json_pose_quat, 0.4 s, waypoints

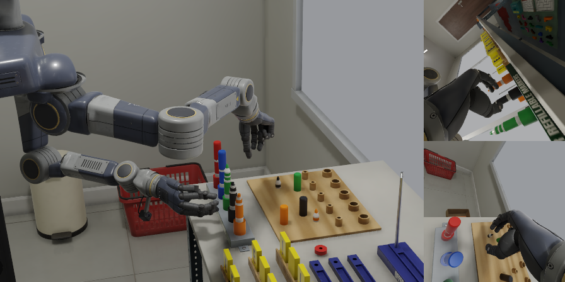R 584 -166 135, 2 -1 -100, 78 62 1, 36, tips 15 21 124, 24 72 125, 7 73 126, -10 40 65, -22 40 59. L 414 -269 72, 94 -35 -6, 35 94 0, 33, tips 15 -23 125, 24 -71 126, 7 -70 125, -10 -40 66, -21 -39 60. Base. Camera -191 -1640 905, 37 83 -41, 91 -42 -4
{"right": {"position": [0.584, -0.166, 0.135], "rotation": [0.011, 0.435, 0.900, 0.001], "gripper": 0.036, "thumb": [0.015, 0.021, 0.124], "index": [0.024, 0.072, 0.125], "middle": [0.007, 0.073, 0.126], "ring": [-0.010, 0.040, 0.065], "little": [-0.022, 0.040, 0.059]}, "left": {"position": [0.414, -0.269, 0.072], "rotation": [0.676, 0.128, 0.716, -0.123], "gripper": 0.033, "thumb": [0.015, -0.023, 0.125], "index": [0.024, -0.071, 0.126], "middle": [0.007, -0.070, 0.125], "ring": [-0.010, -0.040, 0.066], "little": [-0.021, -0.039, 0.060]}, "base": [0.000, 0.000, 0.000]}

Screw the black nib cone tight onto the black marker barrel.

{"right": {"position": [0.660, -0.169, 0.054], "rotation": [-0.001, 0.204, 0.979, 0.002], "gripper": 0.037, "middle": [0.007, 0.073, 0.125], "little": [-0.021, 0.039, 0.060]}, "left": {"position": [0.414, -0.268, 0.072], "rotation": [0.676, 0.128, 0.715, -0.123], "index": [0.024, -0.070, 0.126]}}
